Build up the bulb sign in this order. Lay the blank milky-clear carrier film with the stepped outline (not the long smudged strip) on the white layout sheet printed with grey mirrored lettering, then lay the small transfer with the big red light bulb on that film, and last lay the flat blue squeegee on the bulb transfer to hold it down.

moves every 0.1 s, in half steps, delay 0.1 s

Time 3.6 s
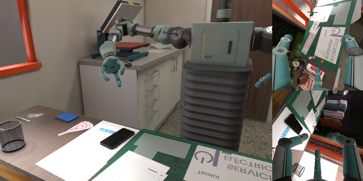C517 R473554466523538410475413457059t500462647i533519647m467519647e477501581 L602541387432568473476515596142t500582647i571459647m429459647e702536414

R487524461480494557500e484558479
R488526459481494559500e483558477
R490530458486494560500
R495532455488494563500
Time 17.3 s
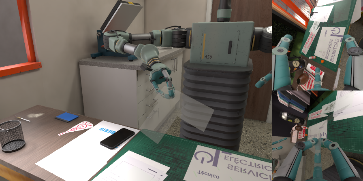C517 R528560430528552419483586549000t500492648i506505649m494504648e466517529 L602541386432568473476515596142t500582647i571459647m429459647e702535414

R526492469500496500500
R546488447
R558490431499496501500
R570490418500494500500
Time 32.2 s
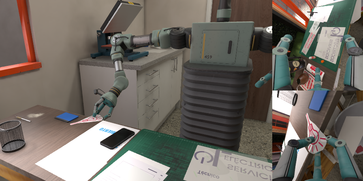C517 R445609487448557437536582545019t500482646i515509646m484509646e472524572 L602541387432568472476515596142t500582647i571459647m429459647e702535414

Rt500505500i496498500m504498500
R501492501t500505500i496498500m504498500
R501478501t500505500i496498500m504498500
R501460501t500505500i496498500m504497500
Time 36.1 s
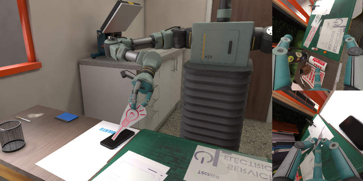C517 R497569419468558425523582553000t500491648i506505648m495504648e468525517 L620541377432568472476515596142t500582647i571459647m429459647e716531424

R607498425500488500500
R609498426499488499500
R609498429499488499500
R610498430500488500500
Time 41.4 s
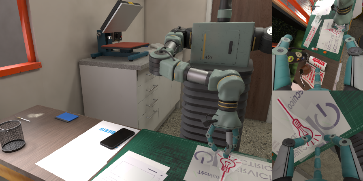C517 R573603402499599488514513598041t500472647i525514646m476514647e521534456 L620541378432568473476515596142t500582647i571459647m429459647e716531424

R502488521497506503500t500502500i498499500m502499500
R500476538496514507500t500503499i496498499m505498499
R488450551493520510500t500502500i498499500m502499500
R467430551493524510500t500504499i496497498m505497498
R438420549492526512500t500499500i501500500m499500500
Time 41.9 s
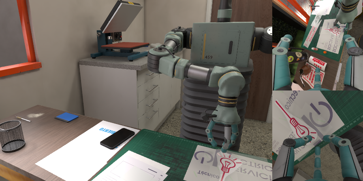C517 R573600407494599486520515597035t500474646i522513646m478513646e519530456 L620541378432568473476515596142t500582647i571459647m429459647e716531424

R413424547493528513500t500499501i501500501
R394438547493528513500
R386448547493528513500m499501501
R383462550493528513500
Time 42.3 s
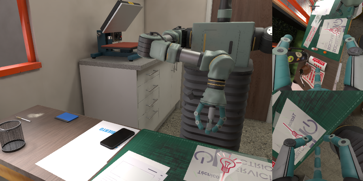C517 R559587415484597482534522591036t500474647i523513646m478512646e509516460 L620541378432568473476515596142t500582647i571459647m429459647e716531424

R382468552493528513500
R380476553493528513500
R380478553493528513500
R379484555493528513500
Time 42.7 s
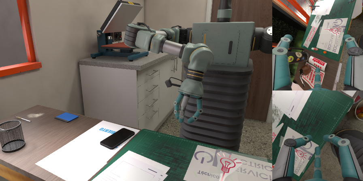C517 R538581423474595482547529583036t500474647i523513647m478513647e496507471 L620541378432568473476515596142t500582647i571459647m429459647e716531424

R381486556493528513500
R381490556491528513500e438498576
R381492556491528513500
R379494557492528514500
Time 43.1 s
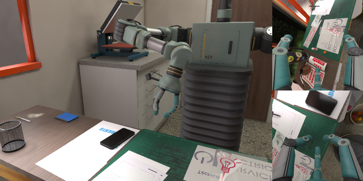C517 R516578433464592482558537572036t500474647i523513647m478513647e484503484 L620541378432568473476515596142t500582647i571459647m429459647e716531424

R379496557493528513500
R381496559493528513500
R381500559493528513500
R381500559492528514500
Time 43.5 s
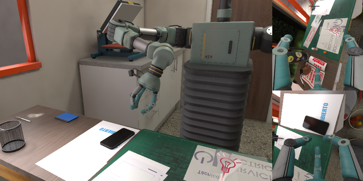C517 R495578443454588485567545560036t500474647i523513647m478513647e475504499 L620541378432568473476515596142t500582647i571459647m429459647e716530424

R381502559492528514500
R381502559491528513500
R381504559491528513500
R382506557491528513500
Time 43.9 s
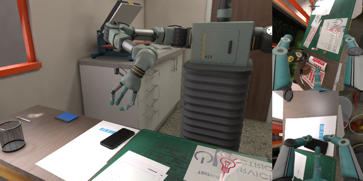C517 R473578453445583490572553545036t500474647i523513647m478513647e469506514 L620541378432568473476515596142t500582647i571459647m429459647e716530424

R384508559493528513500
R384508559493528513500
R382508560493528513500
R384510559492528514500
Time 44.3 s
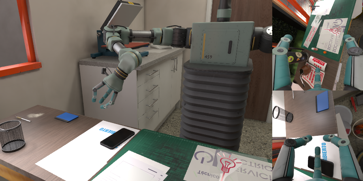C517 R452580463438578496574560530036t500474647i523513647m478513647e466510528 L619541378432568473476515596142t500582647i571459647m429459647e716530424

R385512560492528514500
R385514560491526513500
R384516559491526513500
R384518559491526513500
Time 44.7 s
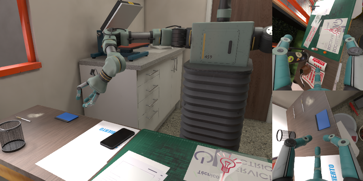C517 R431582474432573504573567514036t500474647i523513647m478513647e465514537 L619541378432568472476515596142t500582647i571459647m429459647e716530424

R386522559492528514500
R386526559492528514500e500514494
R389530556492528514500
R400532549492526512500
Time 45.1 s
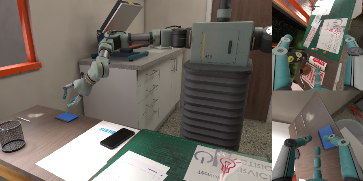C517 R410586485427568513568573499036t500474647i523513647m478513647e465518540 L619541378432568472476515596142t500582647i571459647m429459647e716530424

R417532543492524512500
R440528532493520510500
R458524522495516509500
R478514512497510506500
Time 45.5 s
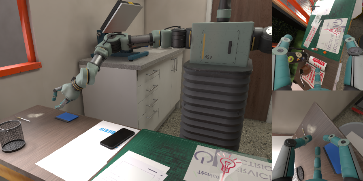C517 R394592493425563521561578485036t500474647i523513647m478513647e465521536 L619541378432568472476515596142t500582647i571459647m429459647e716531424

R492506506
R500498503499502501500
hold
hold
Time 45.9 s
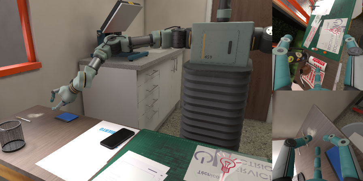C517 R391595494425562524559579482036t500474647i523513647m478513647e465523534 L619541378432568472476515596142t500582647i571459647m429459647e716530424

hold
hold
R503498500
R504498501
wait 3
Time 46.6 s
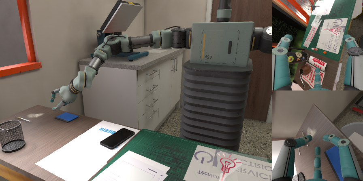C517 R391595494425562524559579481036t500474647i523513647m478513647e465523534 L619541378432568472476515596142t500582647i571459647m429459647e716531424

R499514501
R496532504500502500500
R497542503
R499536501
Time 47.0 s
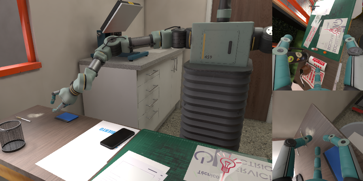C517 R391598495425562524559579481036t500474647i523513647m478513647e466525533 L619541378432568472476515596142t500582647i571459647m429459647e716531424

R501526501
R503520500
R504510490
R505504477
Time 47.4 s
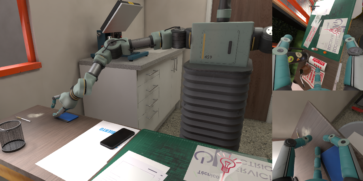C517 R390604494425562525558579481036t500474647i523513647m478513647e466528530 L619541378432568472476515596142t500582647i571459647m429459647e716531424

R509500470500492500500
R513498468500482500500
R516498471500468500500m499502500
R517498475500460500500m499503500e494486530
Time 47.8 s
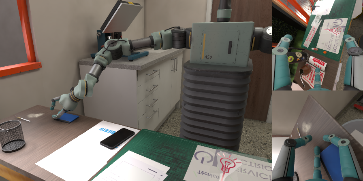C517 R392604489424562520560579484035t500474647i523513647m478511646e467529528 L619541378432568473476515596142t500582647i571459647m429459647e716531424

R519498479500456500500
R522498479500456500500m498504501
R523498481500456500500
R523498481500456500500
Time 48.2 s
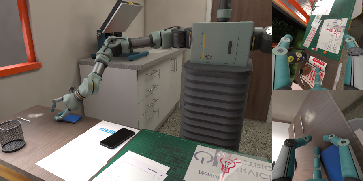C517 R395604484421562500562579500036t500474647i523513647m478511646e466526535 L619540378432568472476515596142t500582647i571459647m429459647e716530424

R525498482500456500500m498504501
R526498483500456500500m499505501
R528498488500456500500
R529500489500456500500
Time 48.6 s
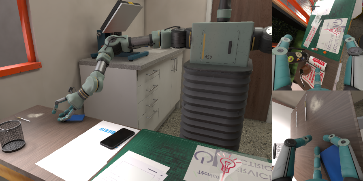C517 R399604480424562479559579516036t500474647i523513647m478512646e466525543 L619541378432568472476515596142t500582647i571459647m429459647e716531424

R529500492500456500500m498505501
R531500493500456500500
R531500496500456500500
R530500497500456500500
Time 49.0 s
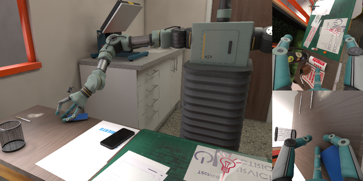C517 R405604477433562459553579531036t500474647i523513647m478512647e466524551 L619541378432568472476515596142t500582647i571459647m429459647e716531424

R528500499501460501500
R526500502501466501500
R520500502500474500500
R514500505500480500500
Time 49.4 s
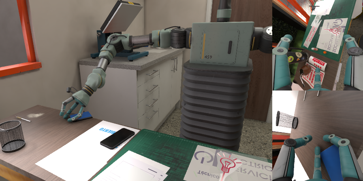C517 R410604476443562445544579543036t500474647i523513647m478512647e467523558 L619541378432568472476515596142t500582647i571459647m429459647e716531424

R509500502500488500500
Rm498505501
hold
Rm498506501
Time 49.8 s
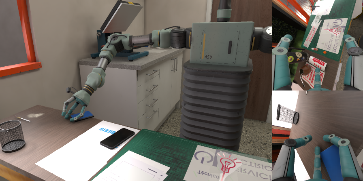C517 R411604476448562441541579546036t500474647i523513647m478512647e468523560 L619541378432568472476515596142t500582647i571459647m429459647e716531424

hold
hold
R500500506
R502500507
R503500508
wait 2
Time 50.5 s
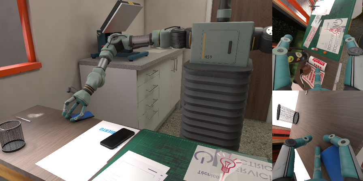C517 R412604477448562441541579546036t500474647i523513647m478513647e468523560 L619541378432568472476515596142t500582647i571459647m429459647e716531424

Rm498506501
R499494501
R497484497t500498500i501501500m496507501
R497474500m496507501
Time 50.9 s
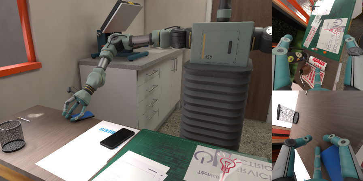C517 R412603477448562441541579546037t500474647i523513647m477514647e468523561 L619541378432568472476515596142t500582647i571459647m429459647e716531424

R500468503m497505500
R513476515496500504500m500497500
R526486524493500507500m502495499
R540494542489500509500
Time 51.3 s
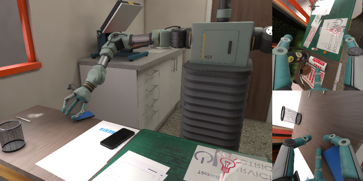C517 R413599478447561440540580545042t500472647i524514647m474518647e469521563 L619541378432568472476515596142t500582647i571459647m429459647e716531424

R552494553488498510500
R562496563486498512500
R569498566485498513500m500499500
R572500566485498513500
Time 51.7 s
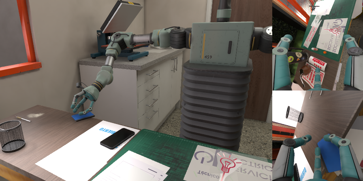C517 R422599487444553436535585540040t500472647i524514647m476515647e472521573 L619540378432568472476515596142t500582647i571459647m429459647e716531424

R574502568484498512500
R574502568484496512500
R569504566484498512500
R552518550489498509500
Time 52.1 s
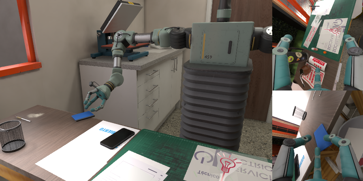C517 R434599499441542431527591532040t500472647i524514647m476514647e476519581 L619541378432568472476515596142t500582647i571459647m429459647e716531424

R530534530
R510554509
R501560501
R500546500
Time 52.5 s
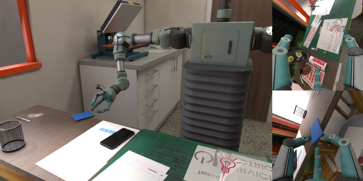C517 R439606504440537429524593528040t500472647i524514647m476514647e475521580 L619541378432568472476515596142t500582647i571459647m429459647e716531423

hold
hold
hold
hold
